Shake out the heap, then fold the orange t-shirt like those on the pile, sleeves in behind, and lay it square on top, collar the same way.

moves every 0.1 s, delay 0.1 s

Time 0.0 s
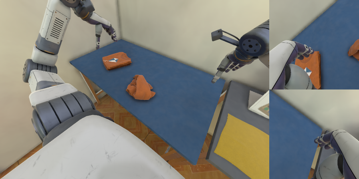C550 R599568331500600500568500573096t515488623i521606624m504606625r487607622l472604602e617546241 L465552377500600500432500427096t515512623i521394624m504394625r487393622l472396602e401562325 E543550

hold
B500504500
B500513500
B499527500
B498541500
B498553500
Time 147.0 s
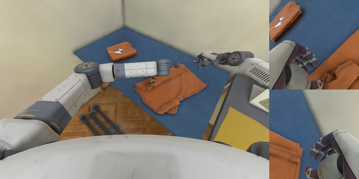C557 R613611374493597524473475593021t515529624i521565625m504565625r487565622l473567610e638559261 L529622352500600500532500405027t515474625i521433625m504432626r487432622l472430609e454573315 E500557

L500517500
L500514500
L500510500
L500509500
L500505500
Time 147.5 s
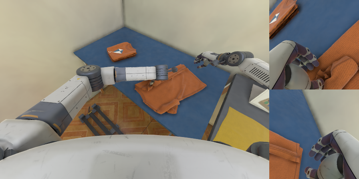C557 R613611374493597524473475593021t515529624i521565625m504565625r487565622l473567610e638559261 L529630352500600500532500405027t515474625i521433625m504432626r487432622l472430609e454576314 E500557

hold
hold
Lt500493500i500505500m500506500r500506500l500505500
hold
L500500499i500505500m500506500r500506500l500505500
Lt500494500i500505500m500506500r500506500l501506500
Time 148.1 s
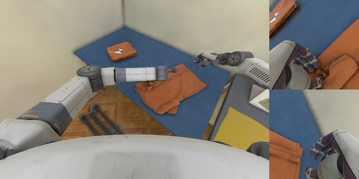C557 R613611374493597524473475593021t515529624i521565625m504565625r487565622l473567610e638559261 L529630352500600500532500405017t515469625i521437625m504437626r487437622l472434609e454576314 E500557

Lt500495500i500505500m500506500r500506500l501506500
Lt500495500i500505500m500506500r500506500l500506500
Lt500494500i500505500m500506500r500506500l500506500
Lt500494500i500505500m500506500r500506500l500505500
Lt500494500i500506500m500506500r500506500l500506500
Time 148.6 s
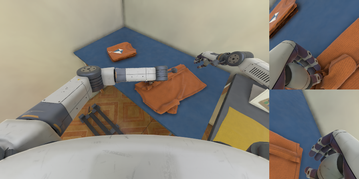C557 R613611374493597524473475593021t515529624i521565625m504565625r487565622l473567610e638559261 L529630351500600500532500405002t515462625i521444626m504446626r487445622l472443609e454576314 E500557

Lt500493499i500506499m500506499r500506499l500506500
Lt500493499i500507499m500505499r500505499l500506500
Lt500494499i500507498
Lt501485495i499508497m500505498
Lt503472488i498514494m501508495
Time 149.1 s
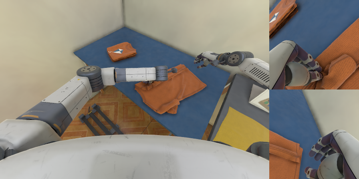C557 R613611374493597524473475593021t515529624i521565625m504565625r487565622l473567610e638559261 L529630351500600500532500405000t515460626i522448626m504451626r487453621l472451610e454576314 E500557

Lt504460482i497521491m501512494
Lt504462482
hold
L501501499
hold
L501500499t505468483
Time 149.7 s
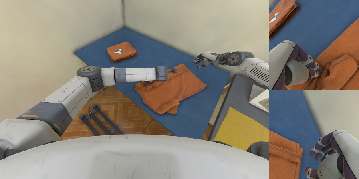C557 R613611374493597524473475593021t515529624i521565625m504565625r487565622l473567610e638559261 L529630351500600500532500405000t514453624i522448626m507452627r487453621l472451610e454576314 E500557

L500500499
hold
L500500499
hold
hold
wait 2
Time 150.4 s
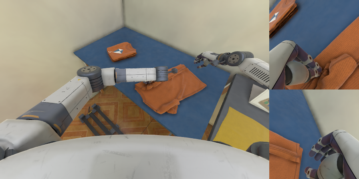C557 R613611374493597524473475593021t515529624i521565625m504565625r487565622l473567610e638559261 L529630351500600500532500405000t514453624i522448626m507451627r487453621l472451610e455577314 E500557

hold
L500499500t504472486i498518492m498509494r500498501l500498500
L501498500t502491495i499505497m497499497r500492501l499493501
L501497500t501514501i500490500m499488499r498480502l499483500
L501496500t503517501i501486500m499485500r500485500l500479500
L500496500t502519500i500484499m500488500r501491499l501486499
L500497500t500514500i500491500m499490500r501494499
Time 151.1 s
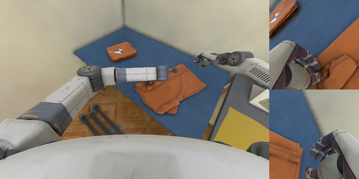C557 R613611374493597524473475593021t515529624i521565625m504565625r487565622l473567610e638559261 L530629351500600500532500405011t516464625i521438626m505439626r486436622l471433610e455576314 E500557

hold
L500499501t499504500r500496500
Lm500499500
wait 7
L501502499t500498500i500503499m500501499r500507500l500507500
L501505499t501494499i500505499m500503499
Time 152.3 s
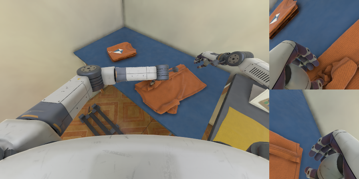C557 R613611374493597524473475593021t515529624i521565625m504565625r487565622l473567610e638559261 L530628351500600500532500405028t515474624i521432626m504432626r487431622l472430609e455576314 E500557

L500507498t500498500i500502500m500501500
L500507498t500496499i500503499m500502500
L500506499t500503501i500498500m500499500r500495500l500494500
L500505499
L500504499t500503501
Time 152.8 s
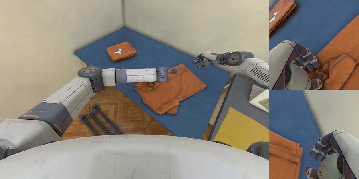C557 R613611374493597524473475593021t515529624i521565625m504565625r487565622l473567610e638559261 L530631350500600500532500405020t515470623i521436625m504434625r487437622l472436609e455577313 E500557

Lt500502501
Lt500503501
Li500499501
Lt500504501m500500501
L500502500t500496500i500504500m500504500r500505500l500505500
Li500506500
Lt500496500m500505500r500505500l501506500
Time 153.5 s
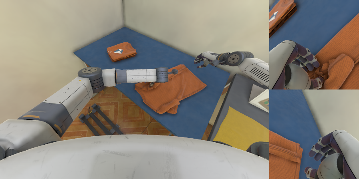C557 R613611374493597524473475593021t515529624i521565625m504565625r487565622l473567610e638559261 L530632350500600500532500405020t515470624i521436625m504435625r487435622l472433609e455578313 E500557

Lt500496500i500505500m500504500r500505500l501506500
Lt500496500i500506500m500504500r500505500l500505500
R500500501 Lt500495500i500506500m500505500r500505500l500505500
Lt500494500i500507500m500505500r500505500l500505500
Lt500494499i500507499m500505500r500505500l500505500
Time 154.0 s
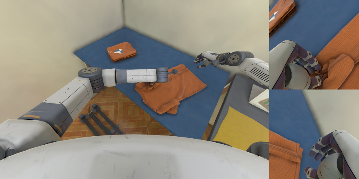C557 R613611375493597524473475593021t515529624i521565625m504565625r487565622l473567610e638559261 L530632350501600500532500405009t515466625i521443626m504441625r487443622l472441609e455578313 E500557

Lt500493499i500507499m500505500r500506500l500506500
Lt500492499i500507498m500505500r500506500l500506500
Lt500498500m500506500r500506500l500506500
Lm500506499
Lm500506499
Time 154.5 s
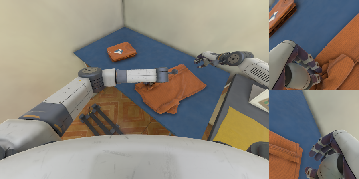C557 R613611375493597524473475593021t515529624i521565625m504565625r487565622l473567610e638559261 L530631350501600500532500405000t514464626i522450625m504448626r487451622l472450610e455578313 E500557

Lt502483495i499506498m500503498
Lt503471489i498512495m501505496
Lt505462482i497517492m501508495
Li497518491
hold
Li497519491
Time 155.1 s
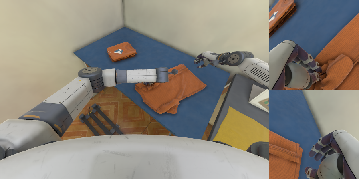C557 R613611375493597524473475593021t515529624i521565625m504565625r487565622l473567610e638559261 L530632350500600500532500405000t514459624i522449626m504449625r487453622l472451609e455578313 E500557

hold
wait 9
L500498500501500500500
L500493499502501501500
L501488498503501501500e500491504
L501485496503502501500
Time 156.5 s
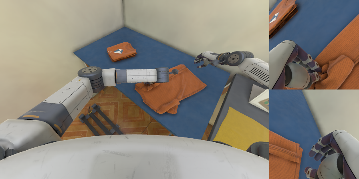C557 R613611374493597524473475593021t515529624i521565625m504565625r487565622l473567610e638559261 L530630350500600501531501405000t513459624i521449626m504450625r487453622l472451609e455577313 E500557

L503484494504503501500
L503485493504504501500
L504488493503503501500
L503491494502503501500
L502495496
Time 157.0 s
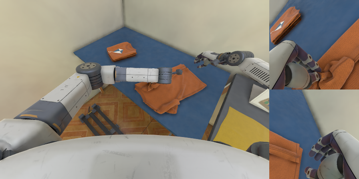C557 R613610375493597524473475593021t515529624i521565625m504565625r487565622l473567610e638559261 L531623347499600507526507404000t513459624i521449626m504450625r487453622l472451609e455573315 E500557

hold
L500500500
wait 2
L503497495502501500500
L507495489503503501500
L510494484504505501500
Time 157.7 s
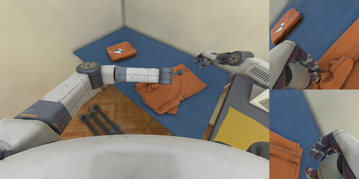C557 R613611375493597524473475593021t515529624i521565625m504565625r487565622l473567610e638559261 L532622346498600509525509404000t513459624i521449626m504450625r487453622l472451609e455572315 E500557

L511495482504505501500
L512496481505506501500
L513499479505506501500
L513504479506506501500
L513509480506505501500e511516492
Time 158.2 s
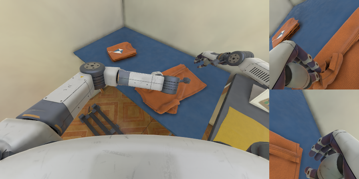C557 R613611375493597524473475593021t515529624i521565625m504565625r487565622l473567610e638559261 L537619338498599516516517403000t513459624i521449626m504450625r487453622l472451609e460572314 E500557

L511513482506504501500e510524488
L510515485505503500500e508528486
L508516488504503500500e506526486
L507515490503502500500e504523487
L504509494502501500500e503514491
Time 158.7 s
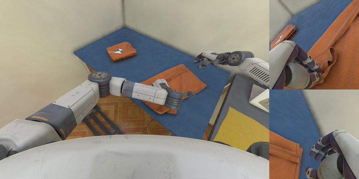C557 R613611375493597524473475593021t515529624i521565625m504565625r487565622l473567610e638559261 L543625330498597525509526404000t513459624i521449626m504450625r487453622l472451609e464583309 E500557

hold
hold
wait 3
Lt505472486i499516493m501506496r500498500l500498500
Lt504489495i500501499m501497499r500490501l499490501e500505498
Lt503507500i501494499m500489500r499485501l499484501
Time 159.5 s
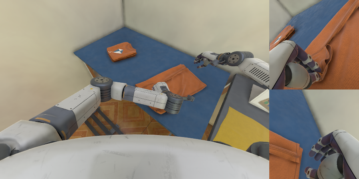C557 R613611375493597524473475593021t515529624i521565625m504565625r487565622l473567610e638559261 L544628328498596527508527404000t513459624i520449626m504450625r487452622l472451609e465587307 E500557

Lt503513500i502486500m500489500r500485500l500482500
Lt503516501i501486500m500486501r501490499l501489499
Li500489500m500492501r501494499
Lt500504500i500496499m500496500
Lt499500500i499500500
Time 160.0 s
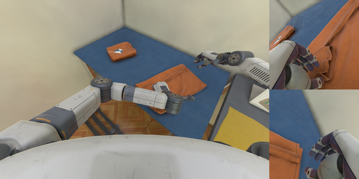C557 R613610375493597524473475593021t515529624i521565625m504565625r487565622l473567610e638559261 L544627328498596527508527404024t516473624i521434626m504434625r488435622l472432609e464588306 E500557

Li500501500m500501500e500504497
L500499500
L500499500t500499500e499508495
Le499509495
L500499500e499510494
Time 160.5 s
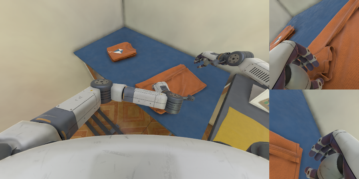C557 R613611375493597524473475593021t515529624i521565625m504565625r487565622l473567610e638559261 L544627328498596527508527404024t515473624i521434625m504434625r488433622l472432609e464589305 E500557

Le500508495
hold
hold
hold
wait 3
R498501497498499499500t500494500i500506500m500507500r500507500l500506500 L502494498499501500500t500505500i500495500m500495500r500495500l500494500
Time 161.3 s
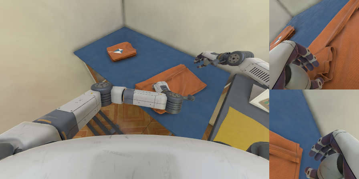C557 R613610375493597524473475593021t515529624i521565625m504565625r487565622l473567610e638559261 L544627328498596527508527404023t515472624i521434625m504434625r488433622l472432609e464592303 E500557

R496501494496499498500 L503488497497503500500
R494501491494499498500 L504482495495504500500
R493501489492499498500 L503481494493504500500
R492501488491499498500 L502479490491505500500e500487508
R492501487491499497500 L499479486489507500500e496481512
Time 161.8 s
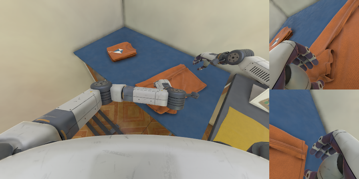C557 R611611370495599515471484594033t515523624i521571625m504572625r487572622l473573610e638558261 L545620326500598520503520402033t515477624i521429625m504429625r488429622l472426609e465591304 E500557

R492501488491499497500 L494480482489507500500e492476515
R492501488491498497500 L490483479489507500500e489476515
R493501490493499498500 L488486478491506500500e489477514
R495501492494499498500 L489489481492505501500e490481511
R497501495 L493494488e495489506
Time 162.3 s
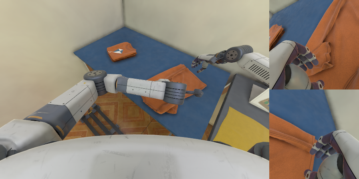C557 R607612364499600502469498595034t515523624i521571625m504572625r487572622l473573610e638557262 L542612316501600503492503400033t515477624i521429625m504429625r488428622l472426609e461580311 E500557

L497497495e498496502
L499500499499500500500e499500500
L500500500
hold
B498497500
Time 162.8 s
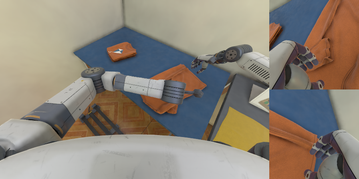C557 R607612363500600500468500595034t515523624i521571625m504572625r487572622l473573610e638557262 L540611313500600500491500400033t515477624i521429625m504429625r488428622l472426609e459577313 E500557

B490488500
B478476500
B469465500
B465460500
B467463500
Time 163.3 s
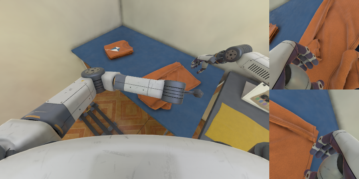C557 R607612363500600500468500595034t515523624i521571625m504572625r487572622l473573610e636557264 L540611313501600500490500400033t515477624i521429625m504429625r488428622l472426609e457578314 E500557

B475471501
B486484501
hold
hold
hold
